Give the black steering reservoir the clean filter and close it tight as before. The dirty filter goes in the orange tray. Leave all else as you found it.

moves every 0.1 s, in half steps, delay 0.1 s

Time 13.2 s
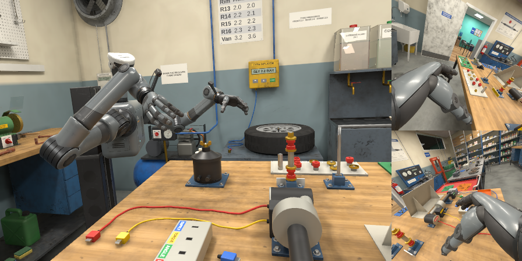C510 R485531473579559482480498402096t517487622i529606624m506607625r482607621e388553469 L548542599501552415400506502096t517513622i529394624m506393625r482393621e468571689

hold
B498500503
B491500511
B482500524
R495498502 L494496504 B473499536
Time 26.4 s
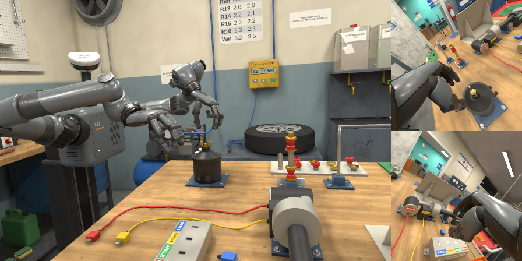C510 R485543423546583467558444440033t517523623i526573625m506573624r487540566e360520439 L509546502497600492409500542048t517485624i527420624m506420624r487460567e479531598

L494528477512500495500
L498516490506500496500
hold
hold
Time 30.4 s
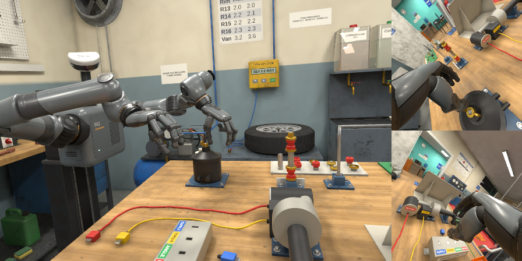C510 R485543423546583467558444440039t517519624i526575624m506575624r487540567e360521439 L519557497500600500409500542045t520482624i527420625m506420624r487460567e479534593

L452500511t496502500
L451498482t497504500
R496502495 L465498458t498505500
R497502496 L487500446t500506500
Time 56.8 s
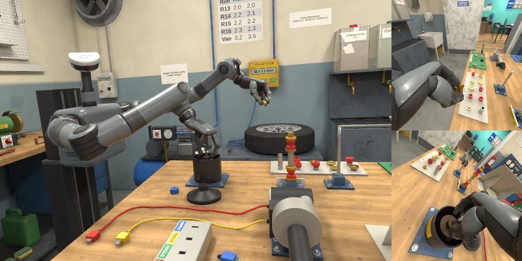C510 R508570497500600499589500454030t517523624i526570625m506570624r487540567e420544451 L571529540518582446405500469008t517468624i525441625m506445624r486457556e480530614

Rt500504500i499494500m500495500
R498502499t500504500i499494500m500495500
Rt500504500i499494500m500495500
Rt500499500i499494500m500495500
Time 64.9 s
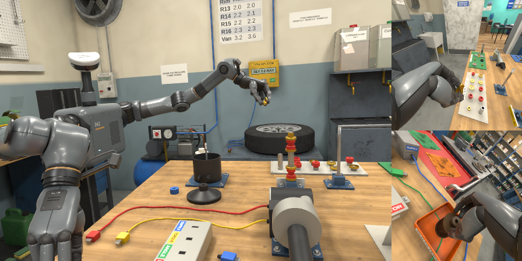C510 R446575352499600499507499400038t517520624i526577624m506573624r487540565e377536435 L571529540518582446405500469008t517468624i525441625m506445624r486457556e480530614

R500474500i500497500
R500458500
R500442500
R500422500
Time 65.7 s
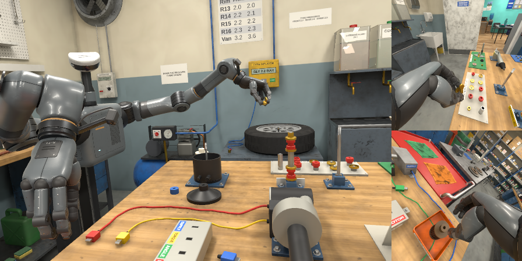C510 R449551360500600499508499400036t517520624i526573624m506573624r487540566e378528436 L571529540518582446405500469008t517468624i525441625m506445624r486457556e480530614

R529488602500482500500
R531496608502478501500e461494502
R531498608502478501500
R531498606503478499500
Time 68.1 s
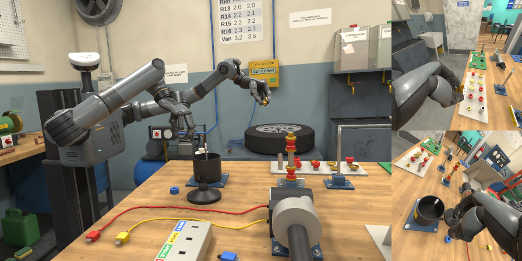C510 R490549499500600499584499446036t517520624i526573624m506573624r487540566e414529447 L571529540518582446405500469008t517468624i525441625m506445624r486457556e480530614

R531506603502474501500
R531506603501472498500
R530508605501470498500
R528510604503478499500
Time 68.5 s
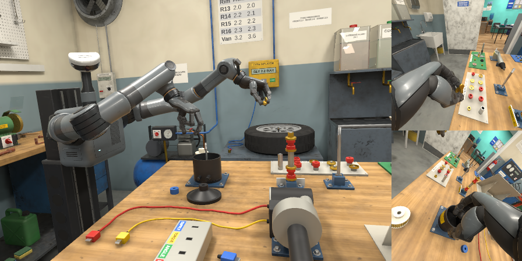C510 R496551519500600499593500462036t517520624i526573624m506573624r487540566e427529459 L571529540518582446405500469008t517468624i525441625m506445624r486457556e480530614

R529514602503488499500
R529524602e551506571
R526534594e546510573
R517554563e528522546
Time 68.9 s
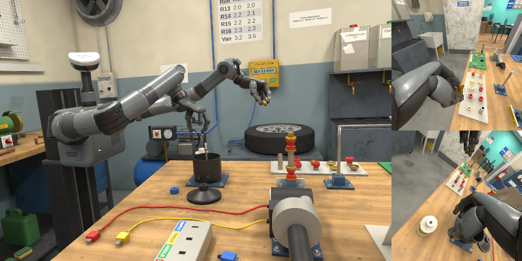C510 R502555542500600500595500470036t517520624i526573624m506573624r487540566e439529474 L571529540518582446405500469008t517468624i525441625m506445624r486457556e480530614

R508568529
R502560505
R498542499
R498522499
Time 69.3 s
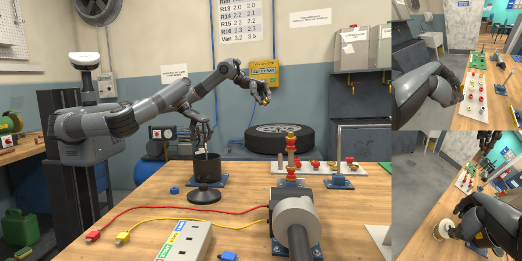C510 R504569548500600500595500470036t517520624i526573624m506573624r487540566e440535476 L571529539518582446405500469008t517468624i525441625m506445624r486457556e480530614

hold
hold
hold
hold
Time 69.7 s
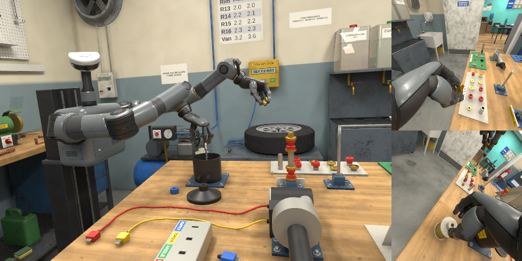C510 R504569548500600500595500470036t517520624i526573624m506573624r487540566e440535476 L571529540518582446405500469008t517468624i525441625m506445624r486457556e480530614

hold
R500510496
R499520493
R498524495
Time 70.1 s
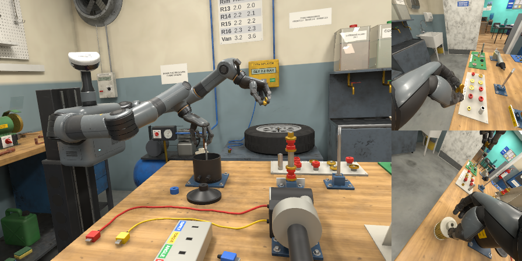C510 R504572547500600500595500470036t517520624i526573624m506573624r487540566e440536475 L571529540518582446405500469008t517468624i525441625m506445624r486457556e480530614

R499522497t500503500i500498500m500498500
R500518500t500505500i500496500m500496500
R500514500t500505500m500496500
R500508500t500505500i500496500m500496500
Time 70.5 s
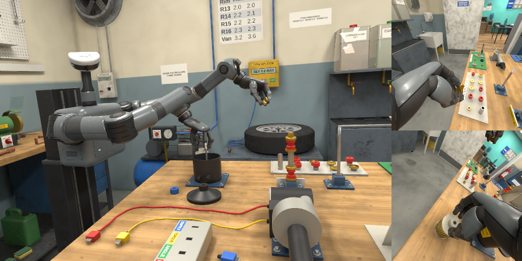C510 R504576547500600500595500470028t517524624i526570624m506569624r487540566e439538475 L571529540518582446405500469008t517468624i525441625m506445624r486457556e480530614

Rt500505500i500496500m500496500
Ri500496500m500496500
Rt500504500i500496500m500496500
Rt500500499i500496500m500495500
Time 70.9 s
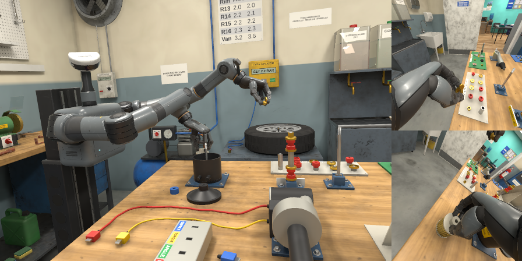C510 R504576547500600500595500470020t517528624i525565624m506566624r487540566e439538475 L571529540518582446405500469008t517468624i525441625m506445624r486457556e480530614

Ri500496500m500501500
Rt500502500i500501500m500499500
Rt501511498i500499499m500497498r500500499
Rt502518495i500495498m500493497r500500497
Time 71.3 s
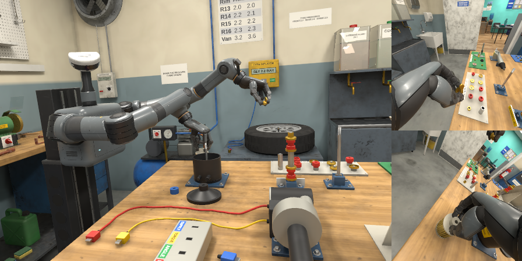C510 R504576547500600500595500470020t517528624i525564625m506565625r487540566e439538475 L571529540518582446405500469008t517468624i525441625m506445624r486457556e480530614

Rt501515496
Rt501513496r500500497
R500492500r500500497
R500482500t501512497
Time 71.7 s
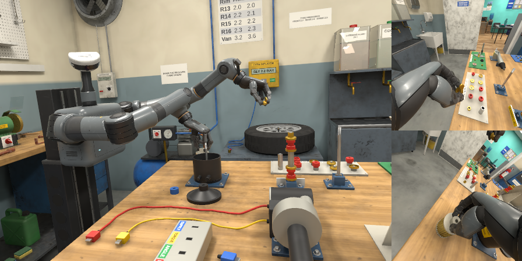C510 R504576547500600500595500470017t517531623i525564624m506565624r487540562e439538475 L571529540518582446405500469008t517468624i525441625m506445624r486457556e480530614

R500468500r500500497
R498454499
R498434499r500501497e503474508
R500416500t501513496i499493498m500492497e502468510
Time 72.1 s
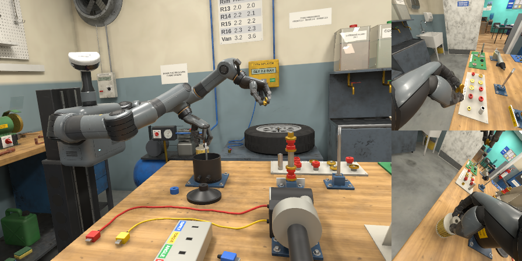C510 R504566546500600500595500470017t517531623i525564624m506565624r487541559e440534475 L571529540518582446405500469008t517468624i525441625m506445624r486457556e480530614

R499404502t501515495m500491497r500501498e502456514
R501400498t501517495i499492498r500501499e501452516
R502404483t501518494m500490496r500501499
R502414461i499491497r500501499
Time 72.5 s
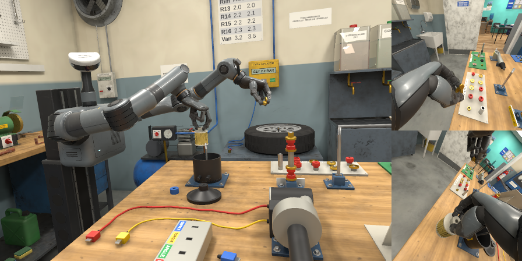C510 R504547546500600500595500470016t517531623i525563624m506565625r487542557e439524478 L571529540518582446405500469008t517468624i525441625m506445624r486457556e480530614

R505436433500506500500
R506462409500512500500
R507482398498512499500
R508494396498512499500
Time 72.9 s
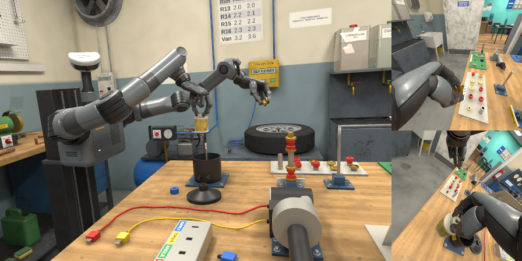C510 R505535530500600500593500464016t516531623i525563624m506565624r486543556e433520469 L571529540518582446405500469008t517468624i525441625m506445624r486457556e480530614

R509498399500512500500e468512452
R508500401500512500500e470514458
R507502407499512502500
R505506420499508502500
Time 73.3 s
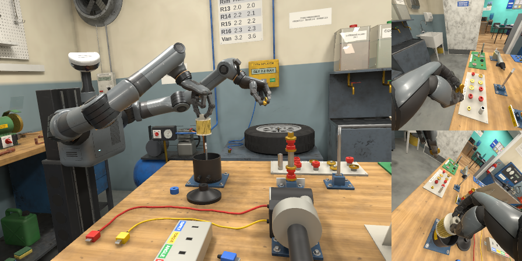C510 R507535508500600500590499456016t516531623i525563624m506565624r486543556e426523459 L571529540518582446405500469008t517468624i525441625m506445624r486457556e480530614

R504512448500504500500
R502516474
R500510491
R498502499498500499500
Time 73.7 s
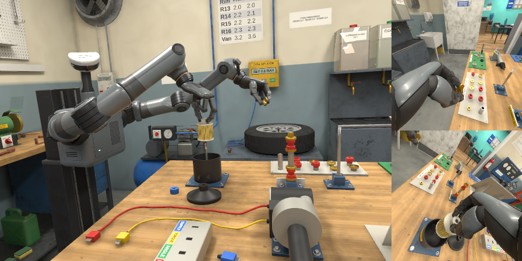C510 R508537497500600500589500454016t516531623i525563624m506565624r486543556e423524455 L571529539518582446405500469008t517468624i525441625m506445624r486457556e480530614

R499500502
hold
hold
R499506502
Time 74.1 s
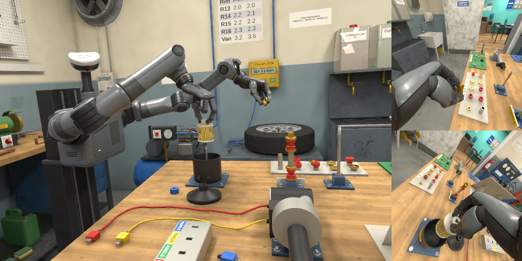C510 R508537498500600499589499454016t516531623i525563624m506565624r486543556e423524455 L571529540518582446405500469008t517468624i525441625m506445624r486457556e480530614

R498514504
R498518504
R499520502
R500528500t503518495i499492498
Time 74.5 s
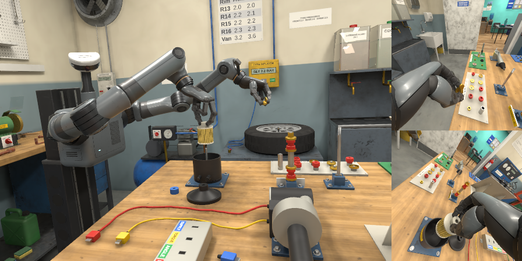C510 R508541498500600499589499454016t516531623i525563624m506565624r486543556e423526455 L571529540518582446405500469008t517468624i525441625m506445624r486457556e480530614

R500540500
R498550499
R498556499
R500560500
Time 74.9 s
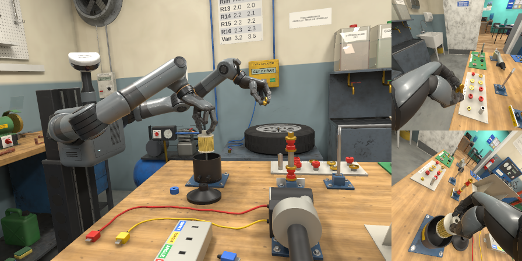C510 R508552498500600499589499454016t517531624i525563624m506565624r486543556e421530453 L571529540518582446405500469008t517468624i525441625m506445624r486457556e480530614

R499558502
R499558502
R500558500
R500548500
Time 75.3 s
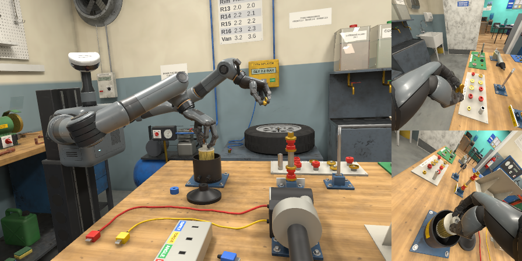C510 R508565498500600499589499454016t517531624i525563624m506565624r486543556e420536451 L571529540518582446405500469008t517468624i525441625m506445624r486457556e480530614

R500536500e499522497
R499526502
R499516502t501513496i500494498m500492497
Rt500505499i500498499m500497499
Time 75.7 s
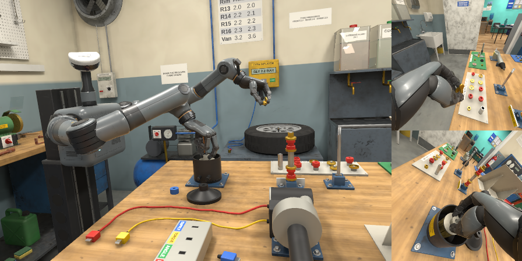C510 R508571498500600499589499454016t517531624i525563624m506565624r486543556e420539451 L571529540518582446405500469008t517468624i525441625m506445624r486457556e480530614

Rt500499500i500501500m500501500
Rt500499500i500501500m500501500
Rt500498500i500502500m500502500
Rt500498500i500502500m500502500
Rt500494500i501506500m500506500r500499502
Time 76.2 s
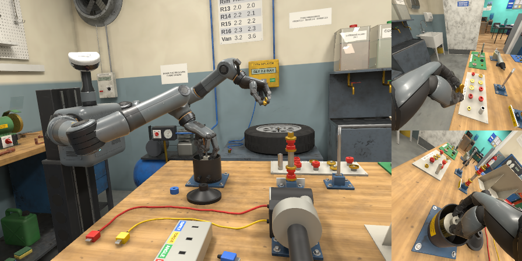C510 R508572498500600499589499454022t517528624i525566624m506568625r486543556e420539451 L571529540518582446405500469008t517468624i525441625m506445624r486457556e480530614

Rt500492500i501507500m500507500r500499505
Rm500504500r500498506
Rr500498506
Rr500499505
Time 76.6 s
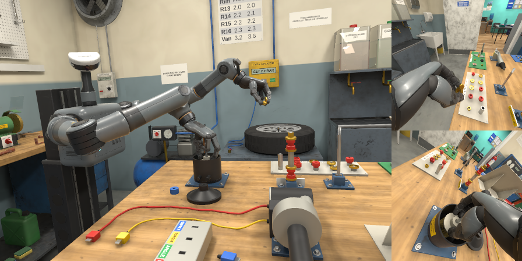C510 R508572498500600499589499454035t517521624i526573624m506573625r487540563e420539451 L571529540518582446405500469008t517468624i525441625m506445624r486457556e480530614

R500498500t500499500i500502500m500501500r500500504
R500488500t500498500i500502500m500502500
R500474500i500502500
R498462499
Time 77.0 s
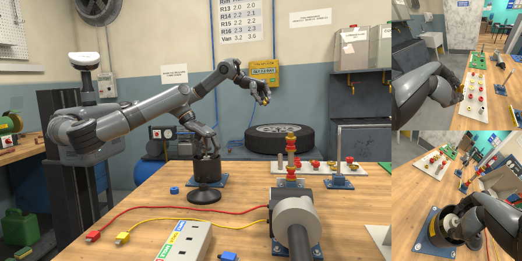C510 R508569498500600499589499454038t517519624i526574624m506574625r487540566e420538451 L571529540518582446405500469008t517468624i525441625m506445624r486457556e480530614

R498450499
R500432500
R496422495
R470434476500504500500
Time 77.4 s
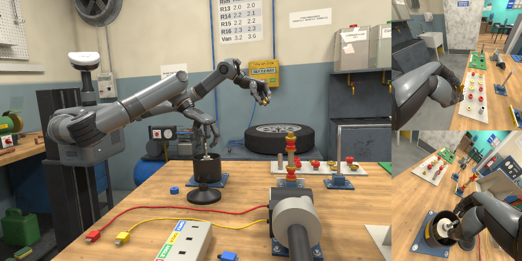C510 R507553497500600499589499454039t517519624i526575624m506575625r487540566e421532452 L572529540518582446405500469008t517468624i525441625m506445624r486457556e480530614

R443458453500508500500
R425478440500508500500
R421494435500508500500
R423508436500510500500
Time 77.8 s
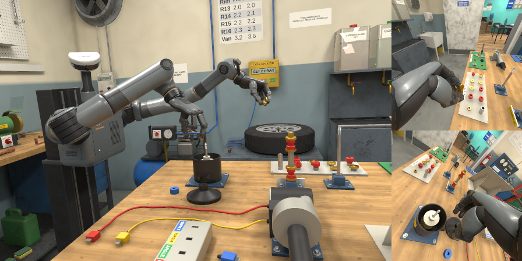C510 R491549484501600499585499448039t517519624i526575624m506575625r487540566e406529443 L571529539518582446405500469008t517468624i525441625m506445624r486457556e480530614

R427522440499510502500
R441550452
R459576466501504503500
R476592481
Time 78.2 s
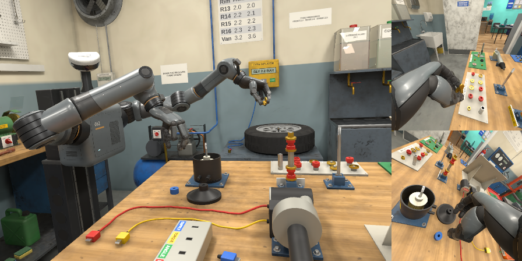C510 R479562475500600500583500444039t517519624i526575624m506575625r487540566e388530437 L571529539518582446405500469008t517468624i525441625m506445624r486457556e480530614

R490596493
R498590499500500500500
R500578500
R499558502
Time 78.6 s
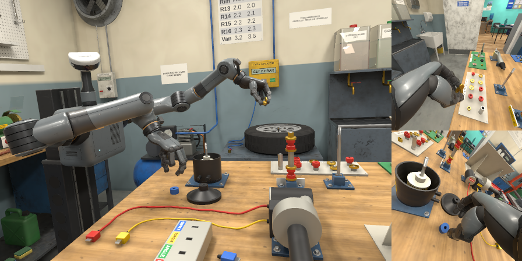C510 R478581474500600500583500444039t517519624i526575624m506575625r487540566e385535436 L571529540518582446405500469008t517468624i525441625m506445624r486457556e480530614

R499538502
R500520500
hold
Lt502487496m500501500
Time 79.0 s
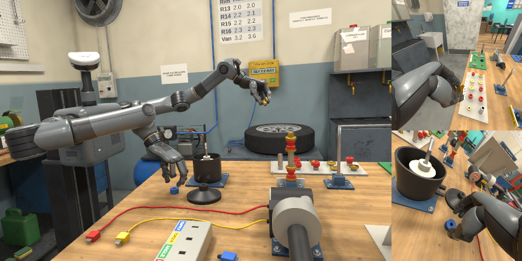C510 R479585474500600500583500444039t517519624i526575624m506575625r487540566e385537436 L571529540518582446405500469008t517468624i525441625m506445624r486457556e480530614

hold
R500500500
R500510500
R498520499
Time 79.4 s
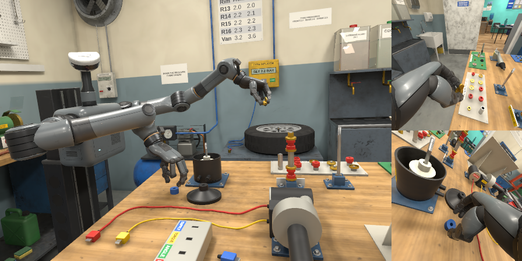C510 R479586474500600500583500444039t517519624i526575624m506575625r487540566e385537436 L571529540518582446405500469008t516468623i525441625m506445625r486457556e480530614

R498524499
R500524500t500504500i500498500m500497500
R500520500t500506500i500496500m500495500
R500516500t500506500i500496500m500495500
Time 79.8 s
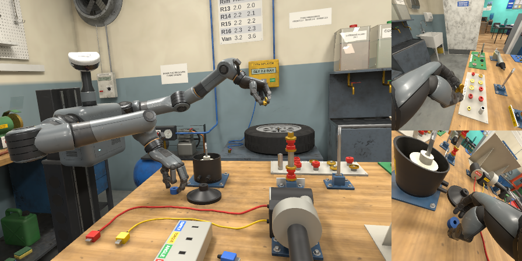C510 R479591474500600500583500444032t517523624i526572624m506571625r487540566e385539436 L571529540518582446405500469008t516468623i525441625m506445625r486457556e480530614

Rt500505500i500496500m500495500
Rt500505500i500496500m500495500
Rt500505500i500496500m500495500
Rt500499500i500496501m500499500
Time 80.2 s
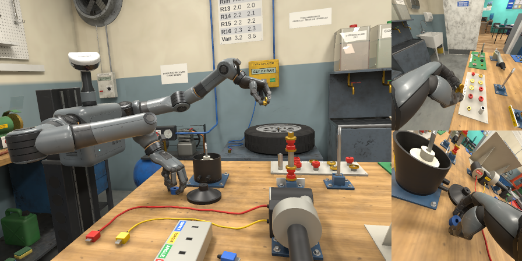C510 R479592474500600500583500444024t517527624i525568624m506567625r487540566e385539436 L571529540518582446405500469008t516468623i525441625m506445625r486457556e480530614

Ri500496500
Rt500499499i499494500
Rt500506499i500498499m500497499
Rt501513497i500497499m500495498r500500498
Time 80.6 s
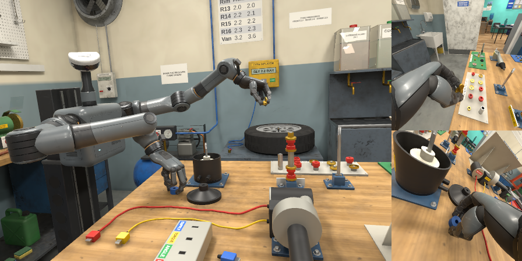C510 R479592474500600500583500444023t516526624i525565625m506566625r487540566e385539436 L571529540518582446405500469008t516468623i525441625m506445625r486457556e480530614

Rt502518496i500495498m500493497r500500497
Rt501513497m500494498
Rr500500497
R500492500r500500497
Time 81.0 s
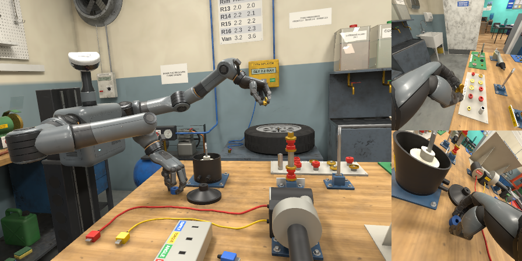C510 R479592474500600500583500444022t517528624i525566625m506566625r487540563e385539436 L571529540518582446405500469008t516468623i525441625m506445625r486457556e480530614

R500482500
R500468500r500500497
R500454500
R498432499
